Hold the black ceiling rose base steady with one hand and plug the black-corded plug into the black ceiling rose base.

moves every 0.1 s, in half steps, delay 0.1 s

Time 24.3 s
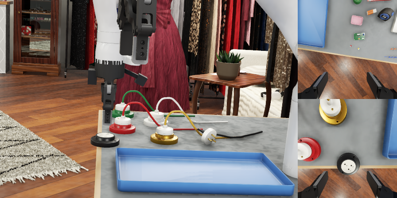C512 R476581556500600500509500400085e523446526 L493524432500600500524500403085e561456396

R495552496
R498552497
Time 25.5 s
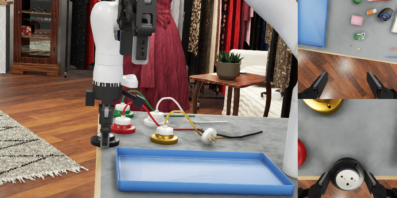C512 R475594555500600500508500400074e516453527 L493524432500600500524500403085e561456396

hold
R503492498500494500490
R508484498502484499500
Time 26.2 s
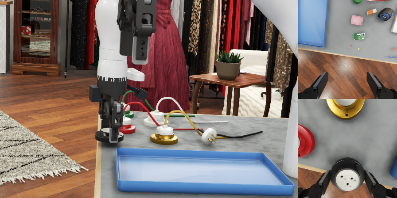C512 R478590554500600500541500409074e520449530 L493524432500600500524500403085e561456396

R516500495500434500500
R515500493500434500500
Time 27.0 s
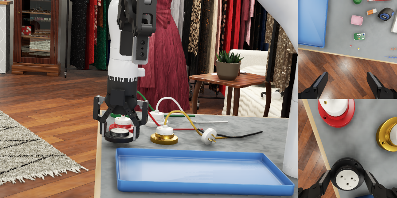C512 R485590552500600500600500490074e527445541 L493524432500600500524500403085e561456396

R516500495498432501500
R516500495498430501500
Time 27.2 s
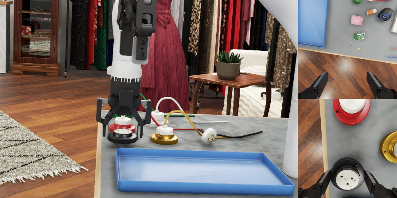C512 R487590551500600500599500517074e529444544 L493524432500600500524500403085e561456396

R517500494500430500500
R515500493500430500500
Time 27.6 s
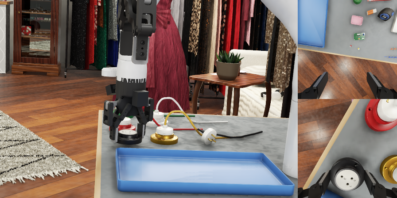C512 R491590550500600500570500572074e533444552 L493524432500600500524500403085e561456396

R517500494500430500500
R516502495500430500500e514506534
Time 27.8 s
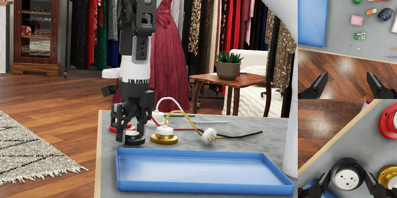C512 R492590549500600500553500585074e534444553 L493524432500600500524500403085e561456396

R516508495500430500500
R513516494500446500500
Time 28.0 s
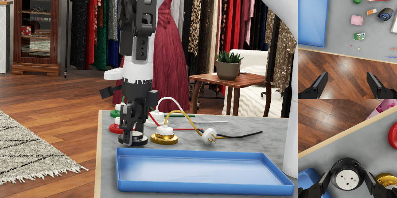C512 R494590549500600500528500596074e536444556 L493524432500600500524500403085e561456396

R508520498498468501500
R503516498498482501500
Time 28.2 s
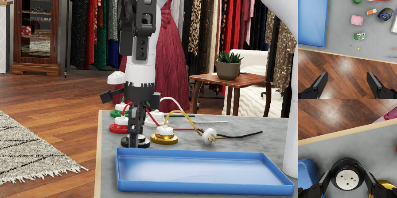C512 R495593548499600500508500600074e535446560 L493524432500600500524500403085e561456396

R502510499500492500500
R500506500502496499500
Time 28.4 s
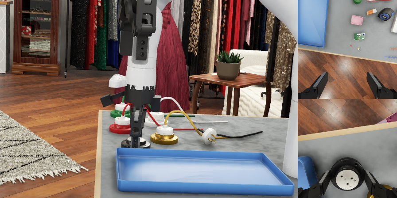C512 R495594548499600500504501600074e534447560 L493524432500600500524500403085e561456396

hold
hold
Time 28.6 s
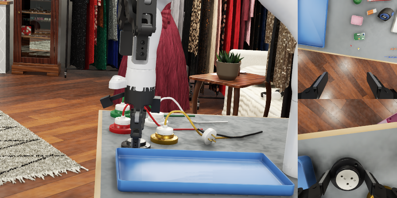C512 R495594548500600500503500600074e534447560 L493524432500600500524500403085e561456396

R500502500500500500512
hold
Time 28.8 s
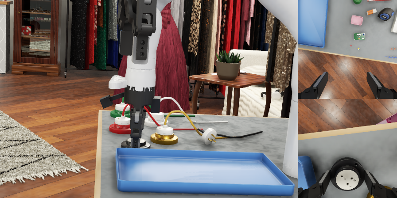C512 R495594548500600500503500600074e534447560 L493524432500600500524500403085e561456396

hold
hold
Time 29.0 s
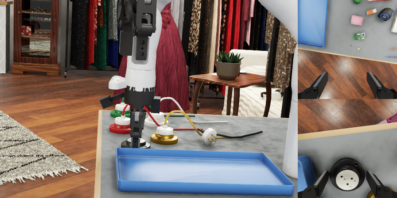C512 R495595548500600500503500600085e534447560 L493524432500600500524500403085e561456396

R500498500
R500492500 L501506513503494501500
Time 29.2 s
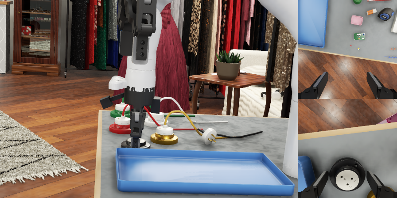C512 R495595548500600500503500600085e534447560 L493524432500600500524500403085e561456396

R500482500 L502512534508486502500
R503470501 L505522562516474504500
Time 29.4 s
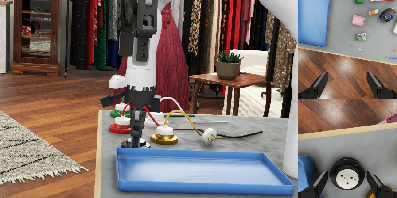C512 R495593548500600500503500600085e534446560 L493525434500600502528502404085e561456396

R503458501 L506530583524464504500
R504450502499502498500 L507536599527458502500
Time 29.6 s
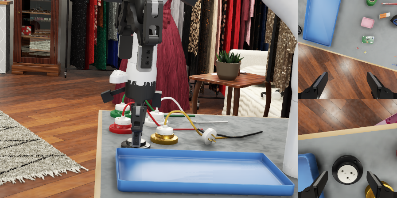C512 R496588548500600500503500600085e539443559 L494529444497599511542511410085e564454397

R510448501496506498500 L505540605531454500500
R520450506498512497497 L508542610534452498500
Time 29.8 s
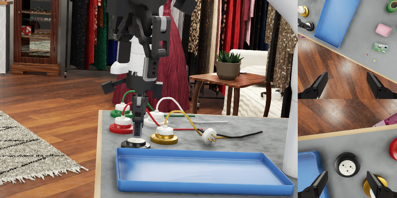C512 R497582548500600499505501600085e544440559 L494534456495598521557520420085e565453398

R532454511497518495500 L507540611535452495500
R545462512495524491493 L507538611534454494500
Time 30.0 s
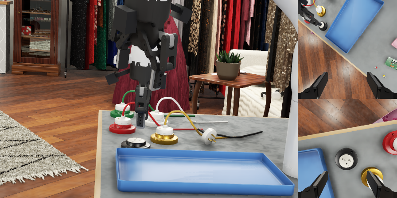C512 R500577549502600499512501599082e549437558 L495538468492595532571528436085e566453400

R560472517493532488500 L508542612537454491500e509504523
R570480518493538485496 L507544615538454489500
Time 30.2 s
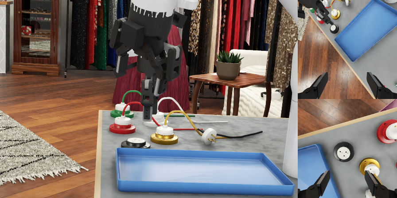C512 R507573551505600496523503597078e554434558 L496543481489590542582532453085e567454403

R576486524494540483500e536490513 L505546616540454485500
R575488527494540483496 L507544620542456484500
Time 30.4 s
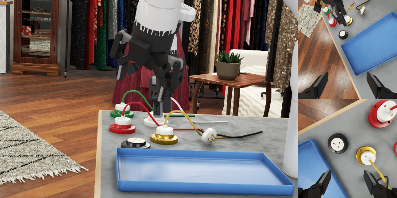C512 R513572553509599493535503594074e556433558 L496547490487586549589532468085e567455404

R574494532494538483500 L507546620543456478500
R569500533492534484495 L507546620544458476500
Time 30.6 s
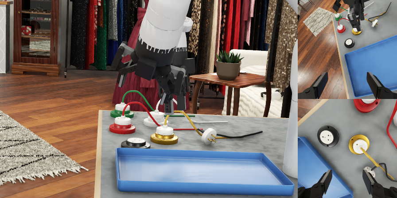C512 R521571556514598490549502587070e560432560 L497552504484579559595529488085e566458407

R565508538491530485500 L504548617544462476500
R557514540492524486496 L507552615541466475500
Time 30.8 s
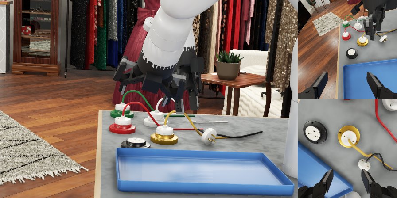C512 R530571561519597483562502579065e564433564 L498558520481568571598516511085e561468412

R546516537492520486500 L500562600534472479500
R536514532494516490500 L496572582526480484500
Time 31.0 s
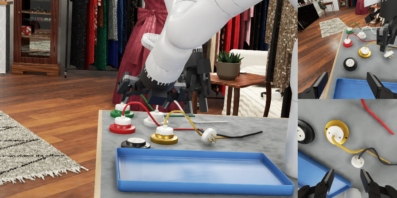C512 R536573565522595478568501573061e564435568 L499564532478561577597506523085e557477415

R526510524496510493500 L493574554515490491500
R516506514497506495500 L492564533508496498500
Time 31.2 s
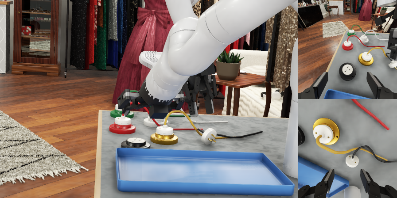C512 R539574568523594476571501570061e564436570 L499573538478558579596500527085e553487418

R509504506 L490544518e487550510
L495530510e494530509
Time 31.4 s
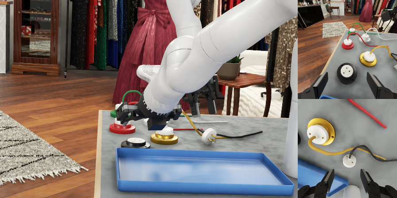C512 R540575569524594474572500569061e564437571 L498577540477557579596499528085e552491419

L496512505
L498504501
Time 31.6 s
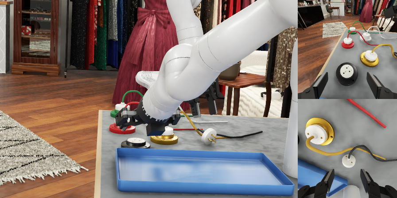C512 R540575569524594474572500569061e564437572 L497580541477556579596500528085e552495420

hold
hold
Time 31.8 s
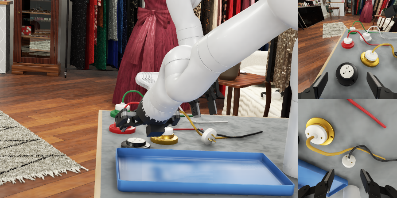C512 R540575569524594475572500570061e564437572 L497580541477556579596500528085e552495420

R501510502500502500517 L497502507
R502526503499502498500 L493508519
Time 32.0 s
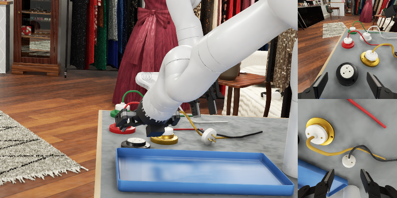C512 R540575569524594475572500569061e564437572 L497580541477556580596500528085e552495420

R505546504495502496500e478534541 L491518531
R505558504495504496490e472544550 L490528537
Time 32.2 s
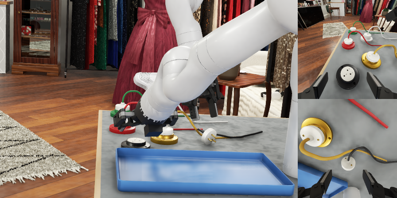C512 R540580569525593473573500569078e561441576 L496582545477556579596500528085e554499425

R506552499 L492534529
R503534498 L494538513501500502500
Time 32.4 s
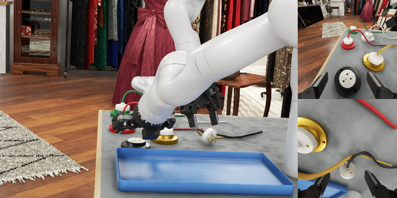C512 R541585569526592471574500568075e559443579 L495585548477556579596500528085e555502427

R502518496500500500500 L498534504
R502508499500500500474 L498528501
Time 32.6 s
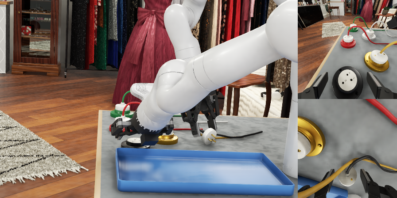C512 R541588569526592471574500568061e557446581 L495589549477556580596500527085e555507429

R502502499 L498516501
L499512498
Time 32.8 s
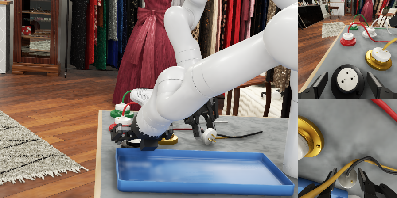C512 R541589569526592471574500568044e557447582 L495591549477556580596500528085e554510429

L500506500
R500500500
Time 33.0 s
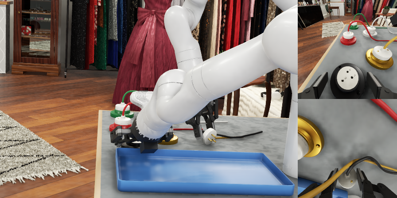C512 R541589569526592471574500568043e557447582 L495593549477556580596500528085e554511429

hold
L500500500500500500481
hold
